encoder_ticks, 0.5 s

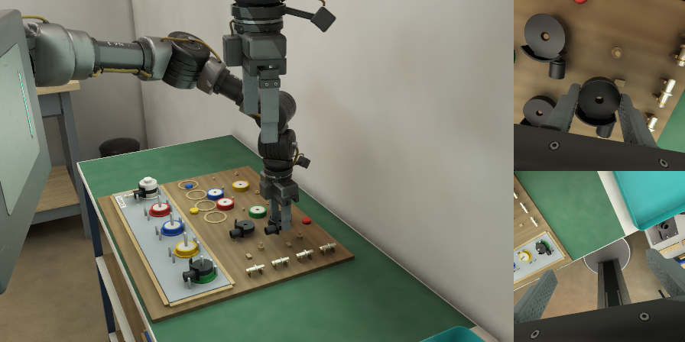R joints 151 -3 -135 103 -29 50 -160, 456 -30 1308, 0 0 -100, 0 -100 0, 110. L joints 80 36 -111 66 -60 1 -43, 593 381 893, 5 1 -100, 25 -97 0, 47. Torso joints 871. Base. Camera 317 -689 1539, 18 89 -42, 98 -21 -1
3764,2008,516,3219,1722,2616,225,110,2955,2453,784,2800,1365,2057,1564,47,871,0,0,2048

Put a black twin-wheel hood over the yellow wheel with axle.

3764,2008,517,3220,1722,2615,226,110,2941,2634,844,3193,1302,1895,1730,34,871,0,0,2048
